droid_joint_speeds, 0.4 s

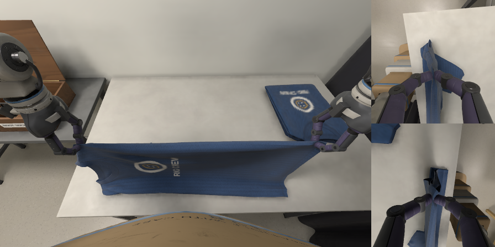R joints 136 53 -126 129 -77 25 -20, 285 -343 254, -7 0 -100, -100 -1 7, 0, tips 0 -8 144, 0 8 144. L joints 129 44 -117 133 -73 25 -4, 281 282 246, -8 0 -100, 100 1 -8, 0, tips 0 9 144, 0 -8 143. Torso joints 551. Base. Head 0 54. Camera 91 0 610, 58 0 -81, 0 -100 0

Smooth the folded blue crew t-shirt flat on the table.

[0.23, 0.03, -0.14, 0.21, 0.05, 0.17, 0.11, 1.00, 0.000, 0.000, 0.000, 0.000, 0.000, 0.000, 0.07, 0.05, 0.06, 0.19, 0.00, 0.16, 0.15, 1.00, 0.000, 0.000, 0.000, 0.000, 0.000, 0.000, 0.000, 0.000, 0.000, 0.000, 0.00, 0.00]
